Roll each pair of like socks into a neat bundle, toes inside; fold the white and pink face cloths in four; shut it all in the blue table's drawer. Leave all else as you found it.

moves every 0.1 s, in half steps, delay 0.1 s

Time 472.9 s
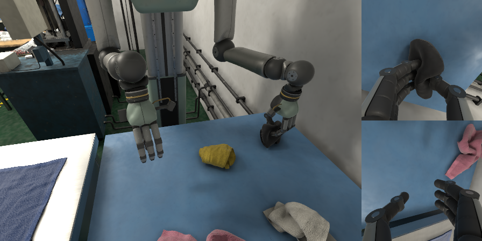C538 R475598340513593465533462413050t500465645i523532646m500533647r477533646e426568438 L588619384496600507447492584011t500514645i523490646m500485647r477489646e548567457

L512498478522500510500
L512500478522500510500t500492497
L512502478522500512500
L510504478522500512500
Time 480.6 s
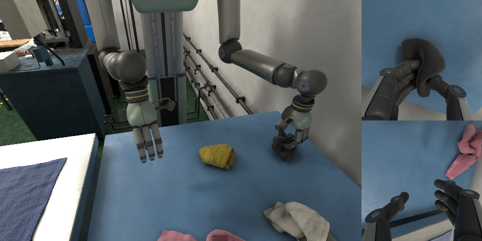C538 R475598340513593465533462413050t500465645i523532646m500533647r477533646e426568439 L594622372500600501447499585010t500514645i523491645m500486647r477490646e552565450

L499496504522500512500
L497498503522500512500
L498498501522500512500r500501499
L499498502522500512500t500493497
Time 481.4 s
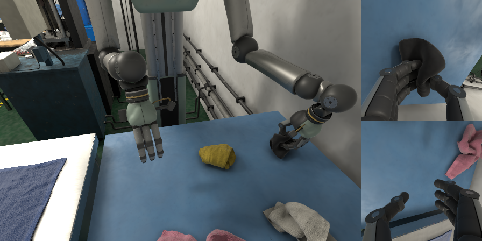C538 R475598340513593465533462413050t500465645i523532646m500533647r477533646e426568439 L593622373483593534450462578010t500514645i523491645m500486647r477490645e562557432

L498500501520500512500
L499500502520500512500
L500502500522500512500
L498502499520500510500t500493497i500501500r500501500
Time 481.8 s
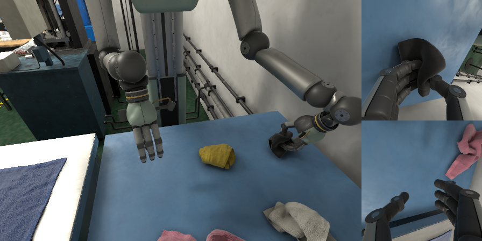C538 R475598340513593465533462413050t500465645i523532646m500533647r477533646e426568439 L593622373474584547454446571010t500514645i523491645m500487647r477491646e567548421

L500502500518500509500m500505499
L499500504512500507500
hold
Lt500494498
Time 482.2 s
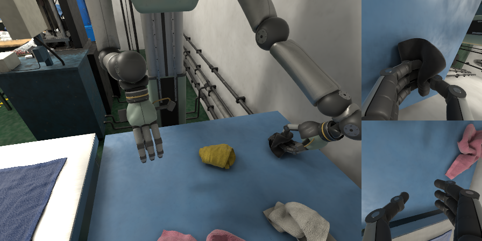C538 R475598340513593465533462413050t500465645i523532646m500533647r477533646e426568439 L593623373470576557458436564010t500514645i523491645m500487647r477491646e572538412

Lm500504499r500500499
hold
Lt500494498i500500501r500499500
Lr500500501
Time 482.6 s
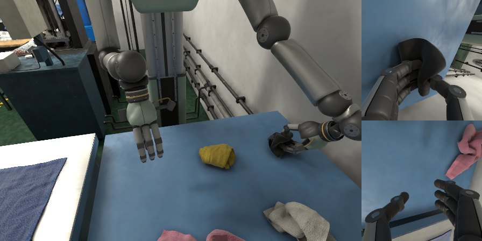C538 R475598340513593465533462413050t500465645i523532646m500533647r477533646e426568439 L593623373470577557458436564010t500515645i523491645m500487647r477490645e572538412

hold
Lr500501500
L497498503499500498500t500496498i500499500m500502499r500499500
L498500499495500497500t500505500i500490501m500493500r500490501
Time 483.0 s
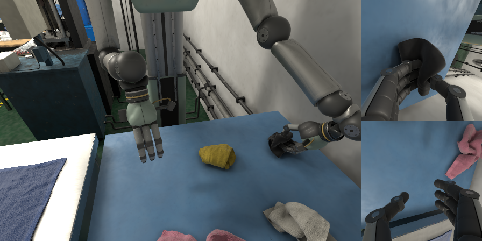C538 R475598340513593465533462413050t500465645i523532646m500533647r477533646e426568439 L593623373470577556458436565010t500515645i523491646m500487647r477490646e572539412

L501500498491500495500t500517500i500484501m500483500r500479501
L503500497489500495500t500521500i500478500m500483500r500479501
L503500497491500495500t500520499i500480500m500480500r500479500
L504500493493500496500t500512499i500481499m500483499r500484499
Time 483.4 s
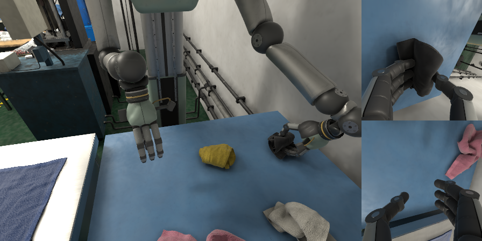C538 R475598340513593465533462413050t500465645i523532646m500533647r477533646e426568439 L594623371473582551456442569044t500532646i523472647m500471647r477470647e570544417

L505502491493500496500t500505499i500485498m500487499r500494499
L505500491493500496500i500489499m500494500r500500499
L502500494491500495500t500499500i500494500m500497500r500500501
L502502494488500493500t500495499i500502501m500503500r500502500
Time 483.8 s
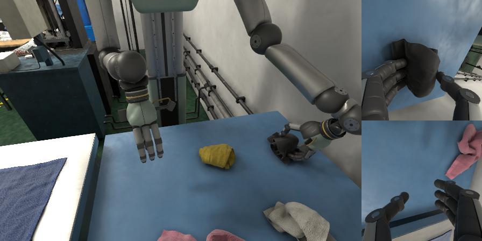C538 R475598340513593465533462413050t500465645i523532646m500533647r477533646e426568439 L596624369475585546454448572059t500537645i523462645m500461646r477463646e569545418

L503500495488500493500t500490499i500507501m500507500r500504500
L503498495488500493500t500486497i500509500m500509500r500507499
L504498493488500493500t500490498
L503498495489500495500t500495499i500505500m500505500r500504500
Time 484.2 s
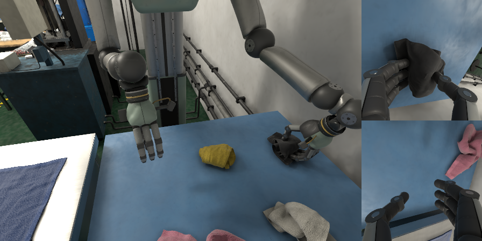C538 R475598340513593465533462413050t500465645i523532646m500533647r477533646e426568439 L597624367480591537451458576040t500526643i523470646m500468646r477468646e567550423

L504496493491500495500t500499501i500504500m500503500r500503500
L503498495491500495500t500501501
L504498493491500495500t500501501
L504498493491500495500t500501501i500500501
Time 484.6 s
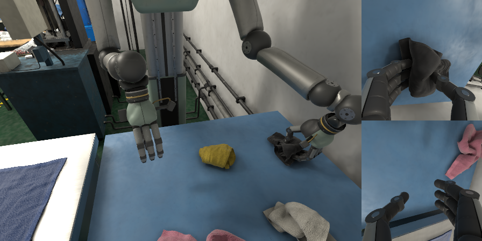C538 R475598340513593465533462413050t500465645i523532646m500533647r477533646e426568439 L598624365483594531450465579038t500526644i523474646m500471646r477471646e566552425

L504498493493500496500
L501500496495500497500t500501501
L501492498
L500478500
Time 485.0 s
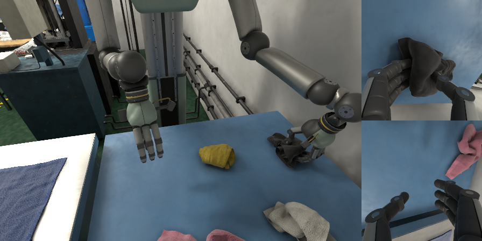C538 R475598340513593465533462413050t500465645i523532646m500533647r477533646e426568439 L599624363485595527449469580039t500527645i523473647m500471646r477471646e565553426

L501464498
L501460498r500500501
L501458498t500503500i500498500
L501458498t500506500i500495500m500497500r500497500
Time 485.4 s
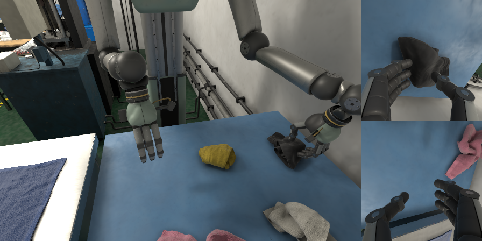C538 R475598340513593465533462413050t500465645i523532646m500533647r477533646e426568439 L600616363485595527449469580039t500528645i523473647m500471646r477471647e565553426

L501464498t500509500i500492500m500494500r500494500
L500480500
hold
hold
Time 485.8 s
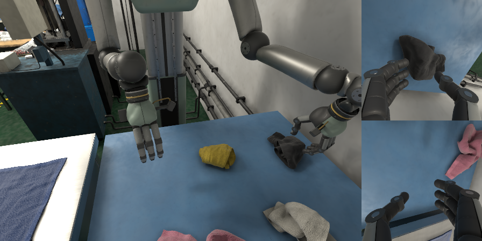C538 R475598340513593465533462413050t500465645i523532646m500533647r477533646e426568439 L600612362485595527449469580053t500536645i523465647m500466646r477465647e565552426

hold
hold
L499502504497500497500t500502500i500498500m500498500r500498500
L498508506493500496500t500506500i500495500m500494500r500495500
L498512508491500495500t500509500i500491500m500491500r500491500
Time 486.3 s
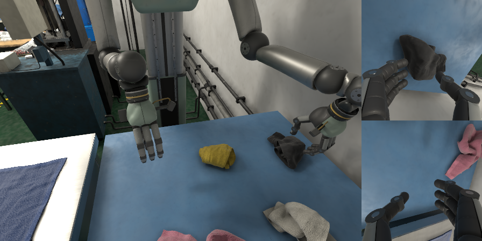C538 R475598340513593465533462413050t500465645i523532646m500533647r477533646e426568439 L600613362487596525449472581056t500537645i523464647m500464646r477464647e565554428

L500512508491500495500t500512500i500489500m500489500r500489500
L502510509489500495500t500510500i500491500m500491500r500491500
L502512509489500495500i500494500
L500512508491500494500
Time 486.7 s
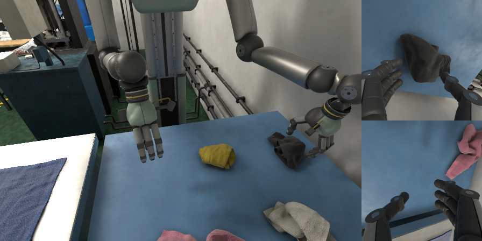C538 R475598340513593465533462413050t500465645i523532646m500533647r477533646e426568439 L601616364490598518448480583077t500548645i523453647m500453646r477453647e562557433

L498512506491500494500
L498510506491500495500
L500512506493500496500
L499518504495500497500
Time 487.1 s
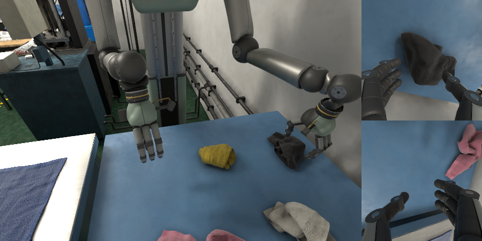C538 R475598340513593465533462413050t500465645i523532646m500533647r477533646e426568439 L601619364494599512447487584080t500549645i523452647m500452646r477453647e560559437

L499522504
L499522504496500499500
L499520502495500497500
L498518501491500495500
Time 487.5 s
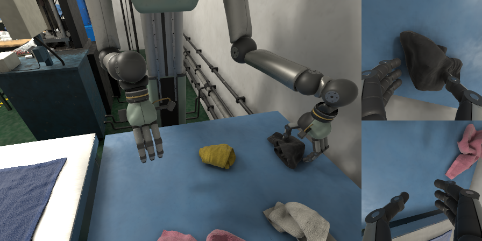C538 R475598340513593465533462413050t500465645i523532646m500533647r477533646e426568439 L601624365495600509447490584080t500549645i523452647m500452646r477453647e559560438

L497516503491500495500
L497516505491500495500
L497516503491500495500
L498510501493500496500
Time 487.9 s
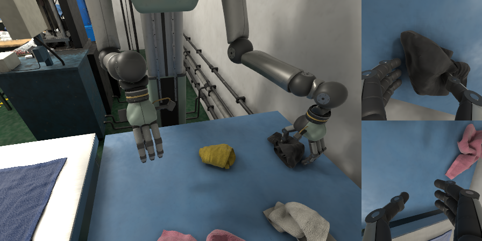C538 R475598340513593465533462413050t500465645i523532646m500533647r477533646e426568439 L601627365498600502447497585080t500550645i523452647m500452646r477453647e557562442

hold
hold
Lt500496500i500502500m500503500r500502500
Lt500492500i500505500m500506500r500505500
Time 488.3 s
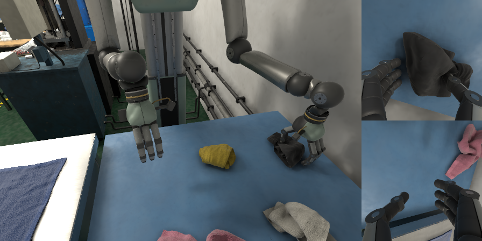C538 R475598340513593465533462413050t500465645i523532646m500533647r477533646e426568438 L601627365499600501447499585080t500550645i523452647m500453646r477453647e556562442

L497504503t500489500i500509500m500509500r500509500
Lt500488501i500511500m500511501r500511500
Lt500489501i500512500m500512501r500512500
Lt500489500i500512500m500512500r500512500
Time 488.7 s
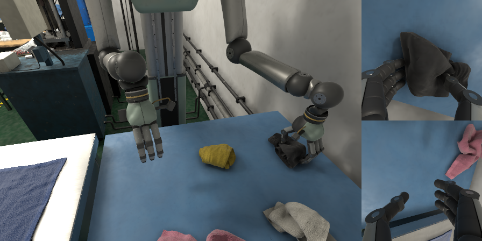C538 R475598340513593465533462413050t500465645i523532646m500533647r477533646e426568438 L601628365499600501447498585061t500542645i523463647m500464647r477463647e556562443

Lt500489500i500512500m500512500r500512500
Lt500488500i500512500m500512500r500512500
Lt500488500i500510500m500505500r500507500
Lt500488500i500505500m500505500r500505500
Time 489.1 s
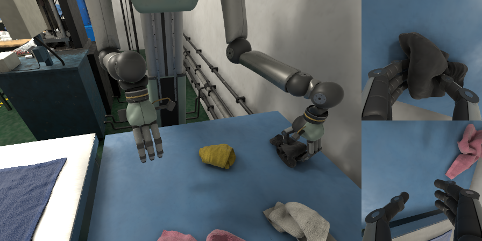C538 R475598340513593465533462413050t500465645i523532646m500533647r477533646e426568438 L601627365499600501447499585039t500533645i523476647m500476647r477476647e556562443

Lt500497500i500501500m500502500r500501500
Lt500491497i500506498m500508498r500507498
Lt500482494i500511497m500513497r500512497
Lt500476491i500514495m500515495r500515495
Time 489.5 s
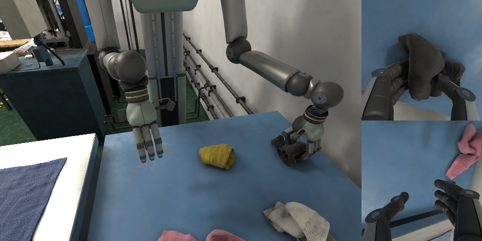C538 R475598340513593465533462413050t500465645i523532646m500533647r477533646e426568438 L601628365499600501447499585026t500525643i523481646m500482646r477481646e556562443

Li500512497m500512497r500512497
Lt500486495m500510497
L499500504t500491498i500505500m500508499r500505500
Lt500495500i500502500m500506499r500503500
L497500505t500501502i500499501m500503500r500500501
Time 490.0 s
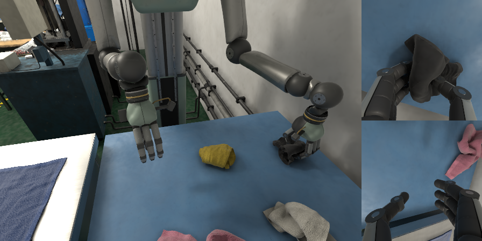C538 R475598340513593465533462413050t500465645i523532646m500533647r477533646e426568439 L601628365499600500447499585014t500517642i523489645m500485646r477487645e556563443

L497502505t500506503i500497502m500501501r500498502
L497502505502500501500r500498501
hold
Lr500501500
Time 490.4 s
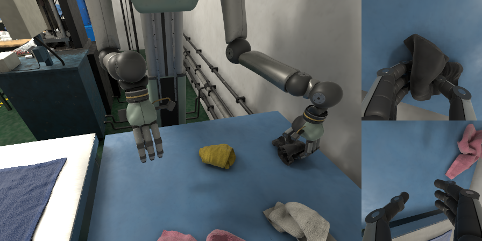C538 R475598340513593465533462413050t500465645i523532646m500533647r477533646e426568439 L601628365499600501447499585020t500521644i523486647m500484647r477485647e556563443

L497504505
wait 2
L497504505
hold
L497504505
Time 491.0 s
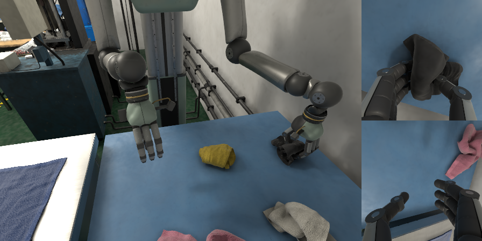C538 R475598340513593465533462413050t500465645i523532646m500533647r477533646e426568439 L600628365499600501447499585020t500522644i523485647m500484647r477485647e556563443

hold
L497504505502500501500
hold
L498502506
hold
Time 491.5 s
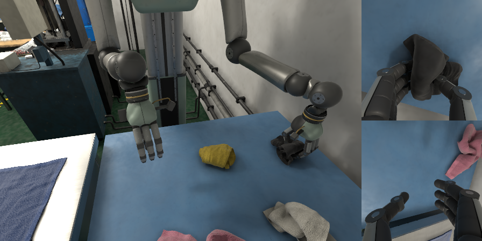C538 R475598340513593465533462413050t500465645i523532646m500533647r477533646e426568439 L600628366499600502447498585020t500522644i523485647m500484647r477485647e556563443

hold
Lm500502499
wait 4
L497490505495500497500
L497476505487500494500
L497470503484500491500
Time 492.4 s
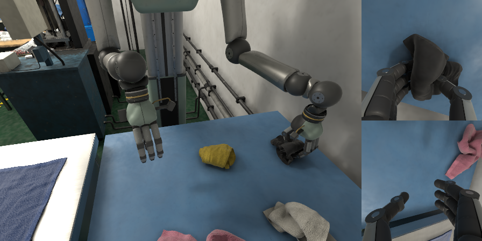C538 R475598340513593465533462413050t500465645i523532646m500533647r477533646e426568439 L600626366500600499447501585021t500523645i523485647m500485647r477485647e554564446

L500470500482500489500
L501474498480500488500m500502500
L501476496476500487500
L501476496476500487500
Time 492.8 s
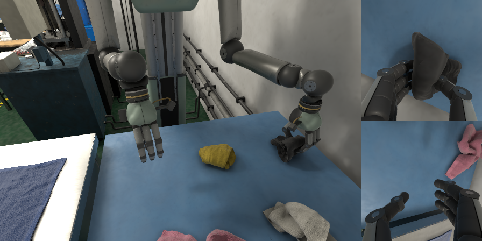C538 R475598340513593465533462413050t500465645i523532646m500533647r477533646e426568439 L601620365508599485447517583021t500524645i523485647m500485647r477485647e549566454

L501476496476500487500i500501500
L503478497475500487500t500499500
L501482498475500487500
L501486498475502487500
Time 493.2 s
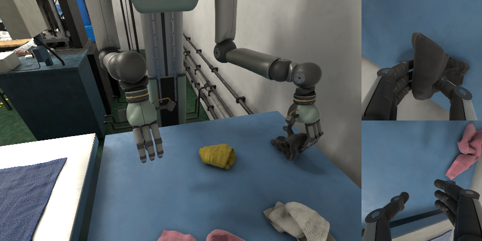C538 R475598340513593465533462413050t500465645i523532646m500533647r477533646e426568438 L601616364517593467450537578021t500524645i523486647m500486647r477486647e543568461

L502488499475500485500
L501488498477500486500
L501490498476500487500
L501490496475500487500
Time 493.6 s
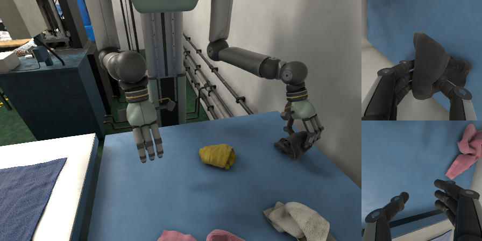C538 R475598340513593465533462413050t500465645i523532646m500533647r477533646e426568438 L602613363526583452455555570021t500524645i523486647m500486647r477486647e537568468

L501490498476500487500
L500494500486500492500
hold
hold
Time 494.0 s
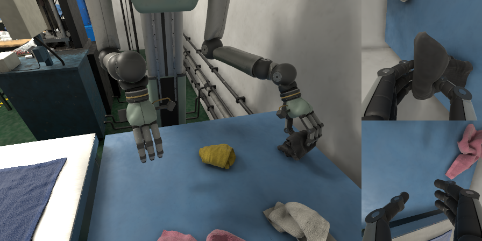C538 R475598340513593465533462413050t500465645i523532646m500533647r477533646e426568438 L603612362532574441459567562021t500524645i523486647m500486647r477486647e533568471

hold
hold
hold
L500500500
hold
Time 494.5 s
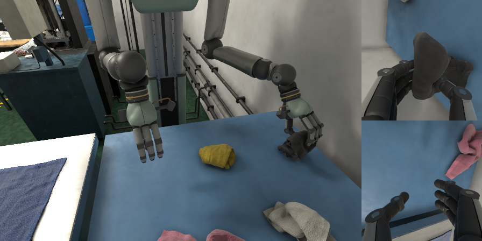C538 R475598340513593465533462413050t500465645i523532646m500533647r477533646e426568438 L603612362532574441459567562021t500524645i523486647m500486647r477486647e533568471

hold
hold
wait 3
L502488499496502501500
L504478493492502500500
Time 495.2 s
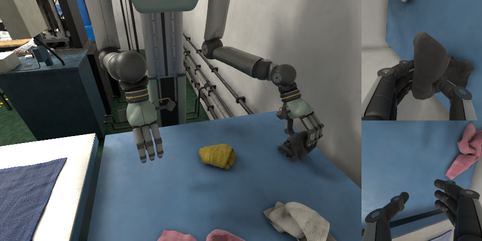C538 R475598340513593465533462413050t500465645i523532646m500533647r477533646e426568438 L603612362532574441459567562021t500524645i523486647m500486647r477486647e533568471

L505476491492500500500
L505476491492502500500
L506476491492502500500
L507478489492500498500
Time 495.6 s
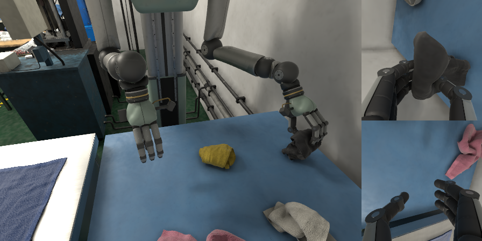C538 R475598340513593465533462413050t500465645i523532646m500533647r477533646e426568438 L604607359531570436460571558021t500524645i523486647m500486647r477486647e533568469

L508486486492500498500
L511496482492500498500
L513502481493500496500
L511502482493500496500
